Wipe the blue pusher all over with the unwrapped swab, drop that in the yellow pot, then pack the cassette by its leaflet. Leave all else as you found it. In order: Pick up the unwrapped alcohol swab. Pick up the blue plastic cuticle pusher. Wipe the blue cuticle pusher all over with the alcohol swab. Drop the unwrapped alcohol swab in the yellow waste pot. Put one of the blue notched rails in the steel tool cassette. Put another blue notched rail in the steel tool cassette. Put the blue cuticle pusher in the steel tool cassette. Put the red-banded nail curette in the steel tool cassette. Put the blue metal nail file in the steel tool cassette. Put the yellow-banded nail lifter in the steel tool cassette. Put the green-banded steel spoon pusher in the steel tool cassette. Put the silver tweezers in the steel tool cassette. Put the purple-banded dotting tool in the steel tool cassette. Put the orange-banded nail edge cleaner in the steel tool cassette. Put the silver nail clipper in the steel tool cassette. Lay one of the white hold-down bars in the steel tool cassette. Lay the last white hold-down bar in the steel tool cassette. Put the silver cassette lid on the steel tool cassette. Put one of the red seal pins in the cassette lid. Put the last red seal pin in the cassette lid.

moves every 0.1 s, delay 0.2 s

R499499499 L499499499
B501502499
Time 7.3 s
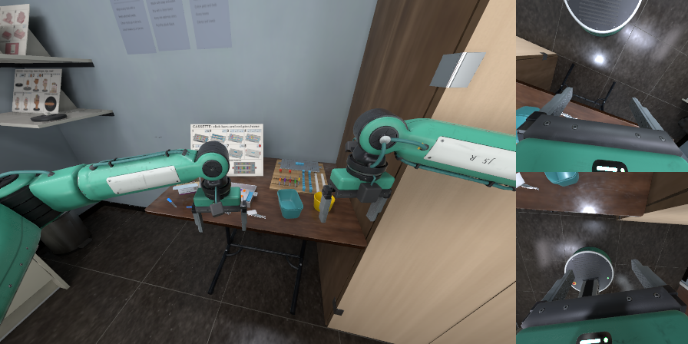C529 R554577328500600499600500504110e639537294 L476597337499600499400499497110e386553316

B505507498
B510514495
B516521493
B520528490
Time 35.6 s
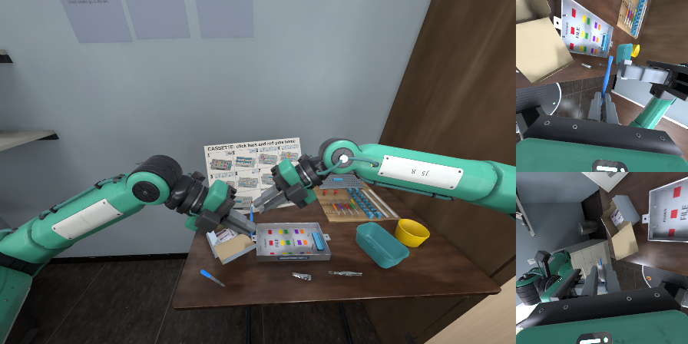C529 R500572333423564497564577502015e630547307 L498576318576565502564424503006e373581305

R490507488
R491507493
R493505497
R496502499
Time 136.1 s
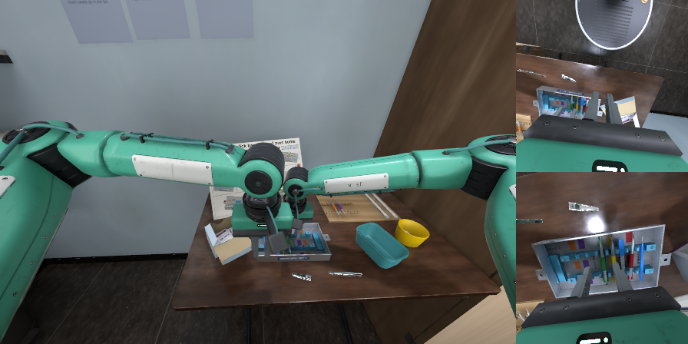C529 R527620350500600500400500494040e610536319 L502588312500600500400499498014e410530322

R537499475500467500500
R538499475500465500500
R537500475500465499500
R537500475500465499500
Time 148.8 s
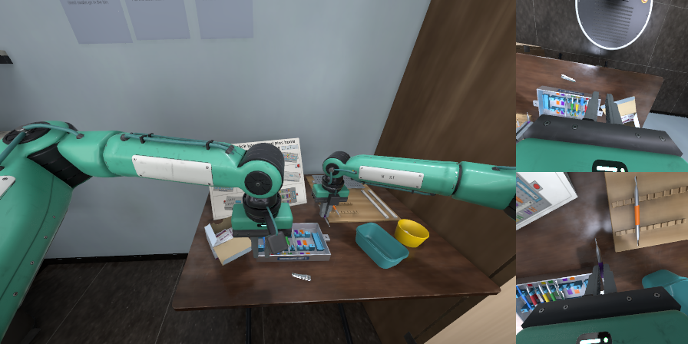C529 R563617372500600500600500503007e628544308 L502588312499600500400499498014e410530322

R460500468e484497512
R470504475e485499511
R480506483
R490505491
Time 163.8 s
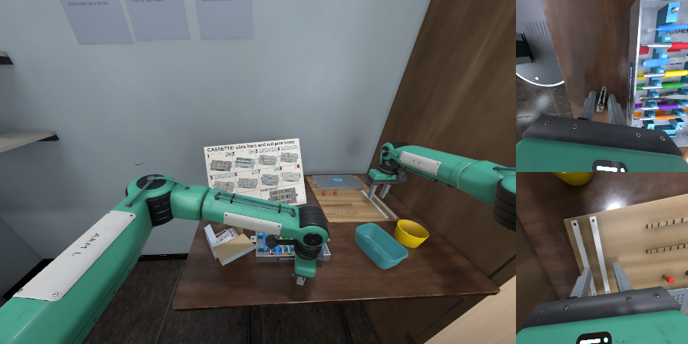C529 R630620402500600499400500497042e628550310 L531631322500600500524500597024e439563331

hold
hold
L499498499
L499497499500500500476
hold
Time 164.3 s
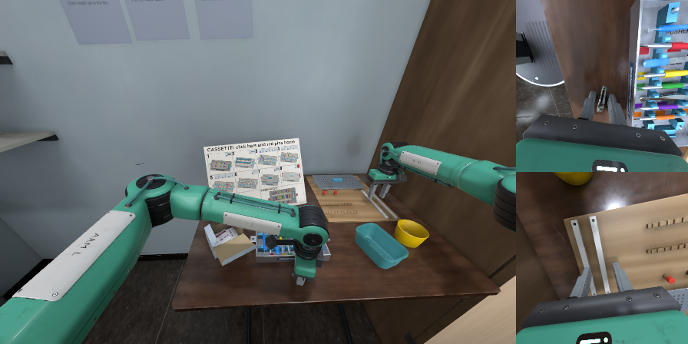C529 R630620402500600499400500497042e628550310 L531631322500600500524500597024e439563331

hold
hold
hold
hold
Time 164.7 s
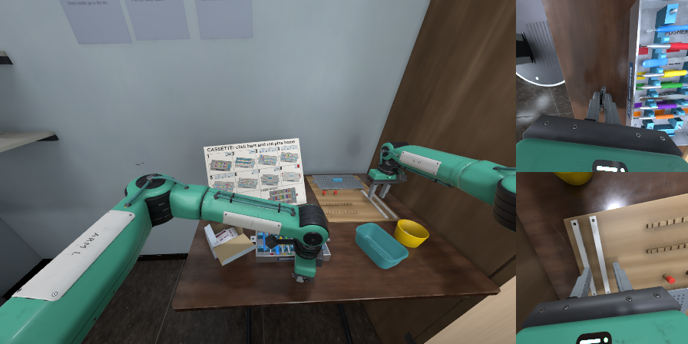C529 R630620402500600499400500497042e628550310 L531630322500600500524500597010e439563331

L500489499
L500479499
L499475499500504500500
L499476500500509500500
L503479505500517500500
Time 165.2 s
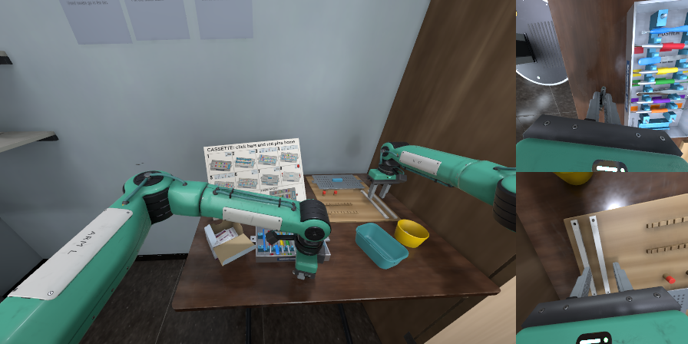C529 R630620402500600499400500497042e628550310 L531626321500600500524500597010e439561331

L508483512500525500500
L514490520500530500500
L518496526500532500500e518500499
L520500529501533500500e522501498
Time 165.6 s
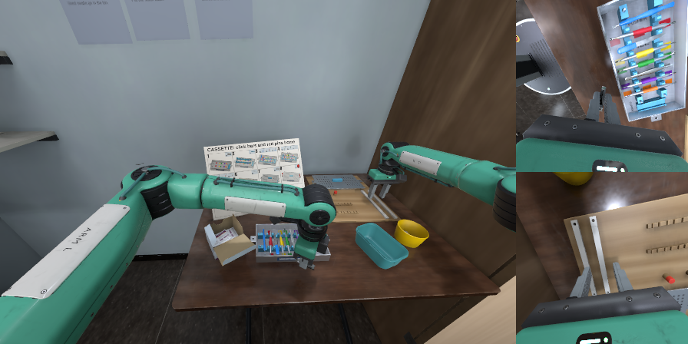C529 R630620402500600499400500497042e628550310 L534617325500600499552501586010e440557331

Re497502503 L520500530501533500500e523503497
L520499529500533500500
L519499529500532499500
L518502527501530499500
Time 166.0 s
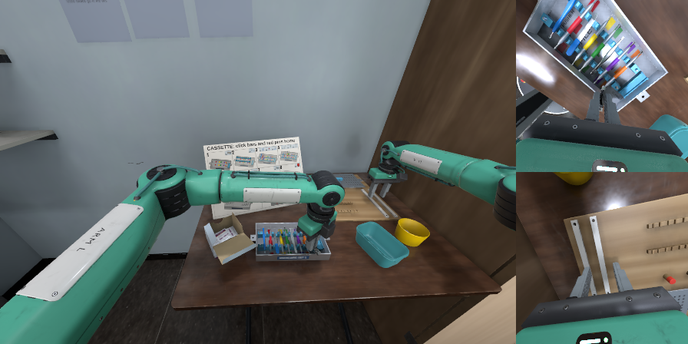C529 R630619402500600499400500497042e627549309 L542616336499600499582501557010e449556330

L516503524501528499500
L511505517501522500500
L507506510501515500500
L503504504
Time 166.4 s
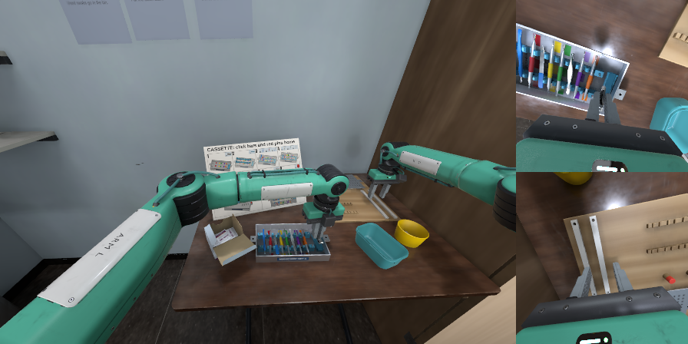C529 R630620402500600499400500497042e627550310 L551618349499600498599501511010e458560328

L500501501500502500500
hold
hold
L500506498501500499500
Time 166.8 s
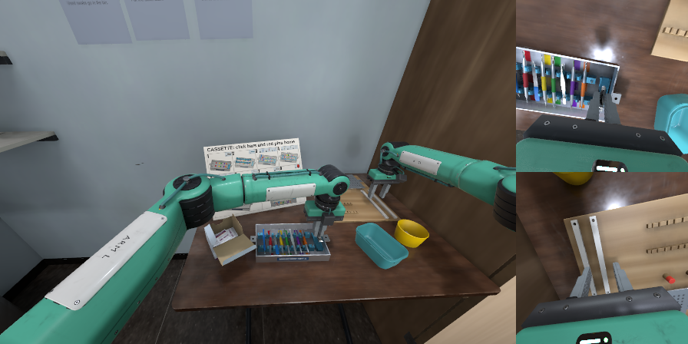C529 R630620402500600499400500497042e627550310 L552620351499600499600501502010e462561328

L500513498501501499500e502505500
L500515499
L499512499
L499507499
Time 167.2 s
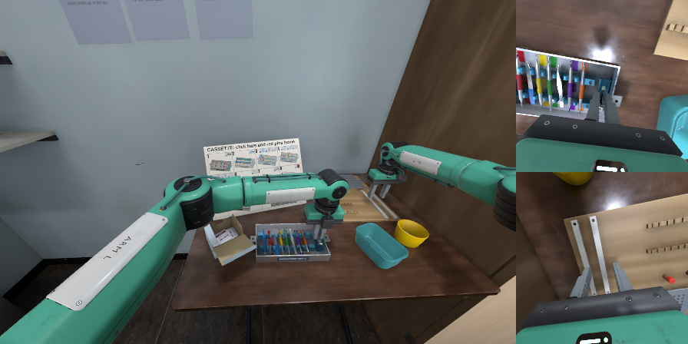C529 R630620402500600499400500497042e627550310 L552623351500600500600500501010e462562328

L499501499501500500510
L498500499501500500504
hold
hold
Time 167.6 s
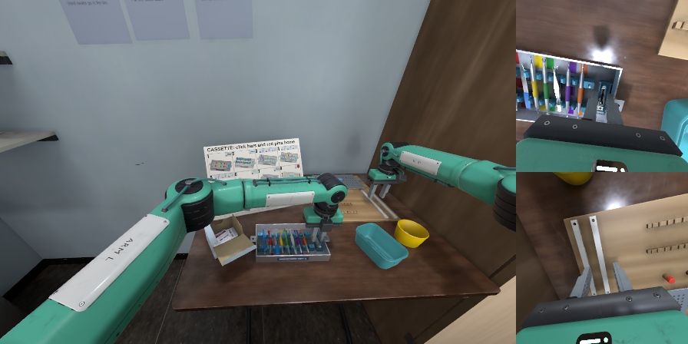C529 R630620402500600499400500497042e627550310 L552626351499600500600501501017e462564328

hold
hold
hold
R499505499501500500478
